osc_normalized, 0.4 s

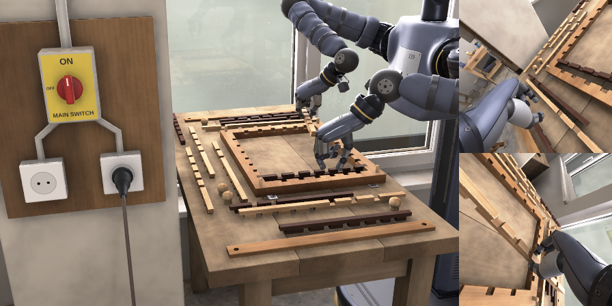R 380 -126 93, -7 -34 -94, 97 -24 1, 2, tips 15 35 124, 16 59 125, 6 45 63, -10 43 56, -22 42 51. L 486 335 121, 1 0 -100, -94 34 -1, 11, tips 15 -29 124, 15 -65 125, 7 -43 74, -10 -40 66, -21 -39 60. Base. Camera 932 1355 587, -18 -91 -37, -98 20 -2

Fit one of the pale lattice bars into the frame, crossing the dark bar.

[-0.165, 0.584, -0.081, 0.011, -0.002, 0.222, 1.00, 0.000, 0.000, 0.000, 0.000, 0.000, 0.000, 0.000, 0.000, 0.000, 0.000, 0.000, 0.000, 0.000, 0.000, 0.000, 0.072, 0.317, 0.069, 0.002, 0.008, 0.540, 0.78, 0.000, 0.000, 0.000, 0.000, 0.000, 0.000, 0.000, 0.000, 0.000, 0.000, 0.000, 0.000, 0.000, 0.000, 0.000, 0.000, 0.000, 0.000]
